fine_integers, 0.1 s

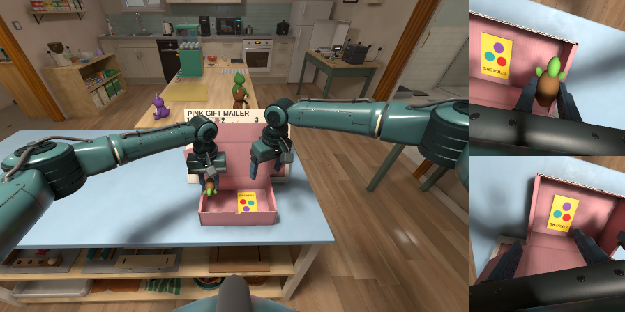R 550 -100 168, 5 6 -100, -45 89 4, 83. L 529 78 125, -3 -1 -100, -5 100 -1, 31. Base. Head 0 39. Camera 115 0 583, 78 0 -63, 0 -100 0
55009,-10017,16836,-7083,29985,799,8262,52875,7813,12531,814,-31103,204,3124,0,0,0,-5,6795

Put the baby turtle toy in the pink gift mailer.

55522,-12674,19418,-10420,28727,1194,8261,53957,4532,12355,642,-31108,213,2708,-5,-1,0,-3,6793
